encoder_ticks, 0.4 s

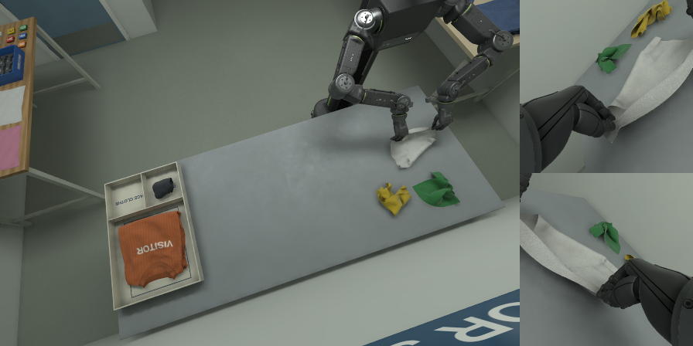R joints 71 40 -95 108 30 -67 80, 541 -111 61, 6 0 -100, 100 5 6, 0, tips 11 39 103, 18 37 104, 2 47 108, -10 39 103, -24 40 92. L joints 71 38 -94 106 30 -66 78, 548 93 61, 7 -1 -100, -99 9 -7, 0, tips 12 -33 104, 17 -43 106, 3 -42 105, -11 -38 102, -23 -40 92. Torso joints 720. Base. Camera 945 -894 1187, -35 3 -93, 28 96 -7
2860,2507,971,3278,2390,1285,2959,0,11,39,103,18,37,104,2,47,108,-10,39,103,-24,40,92,2860,2475,977,3251,2393,1299,2936,0,12,-33,104,17,-43,106,3,-42,105,-11,-38,102,-23,-40,92,720,0,0,2048

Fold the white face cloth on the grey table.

2881,2530,981,3311,2371,1293,2954,0,19,76,76,14,15,89,5,28,97,-10,38,103,-23,40,92,2873,2489,991,3294,2364,1269,2956,0,20,-75,75,15,-17,91,4,-30,97,-11,-38,102,-23,-40,92,721,0,0,2048
